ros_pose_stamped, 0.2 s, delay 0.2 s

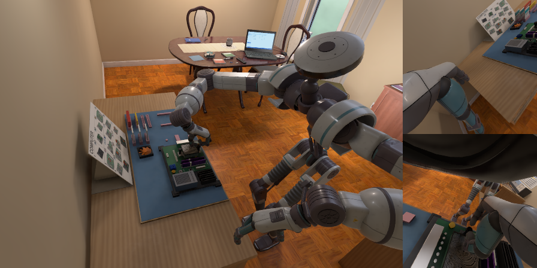R 541 -206 88, 0 0 -100, -99 17 0, 9, tips 24 37 134, 26 78 136, 9 54 93. L 557 415 237, -1 1 -100, -94 34 1, 119, tips 22 14 152, 30 -130 154, 6 -130 154. Base. Camera 918 674 949, -31 -72 -63, -94 33 9
right_pose: {position: {x: 0.5413, y: -0.2056, z: 0.0875}, orientation: {x: 0.644, y: -0.765, z: -0.002, w: 0.000}}
right_gripper: {position: 0.0086}
right_thumb: {thumb_x: 0.0238, thumb_y: 0.0374, thumb_z: 0.1336}
right_index: {index_x: 0.0263, index_y: 0.0784, index_z: 0.1358}
right_middle: {middle_x: 0.0088, middle_y: 0.0545, middle_z: 0.0928}
left_pose: {position: {x: 0.5573, y: 0.4150, z: 0.2369}, orientation: {x: -0.574, y: 0.819, z: 0.005, w: 0.000}}
left_gripper: {position: 0.1190}
left_thumb: {thumb_x: 0.0215, thumb_y: 0.0137, thumb_z: 0.1519}
left_index: {index_x: 0.0299, index_y: -0.1297, index_z: 0.1536}
left_middle: {middle_x: 0.0058, middle_y: -0.1302, middle_z: 0.1545}
base: {forward: 0.0000, left: 0.0000, turn_left: 0.000}

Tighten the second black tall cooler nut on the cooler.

right_pose: {position: {x: 0.5411, y: -0.2055, z: 0.0872}, orientation: {x: 0.644, y: -0.765, z: -0.002, w: 0.001}}
right_gripper: {position: 0.0000}
right_thumb: {thumb_x: 0.0238, thumb_y: 0.0424, thumb_z: 0.1336}
right_index: {index_x: 0.0273, index_y: 0.0703, index_z: 0.1359}
right_middle: {middle_x: 0.0080, middle_y: 0.0545, middle_z: 0.0926}
left_pose: {position: {x: 0.5574, y: 0.4153, z: 0.2366}, orientation: {x: -0.575, y: 0.818, z: 0.005, w: 0.000}}
base: {forward: 0.0000, left: 0.0002, turn_left: 0.000}
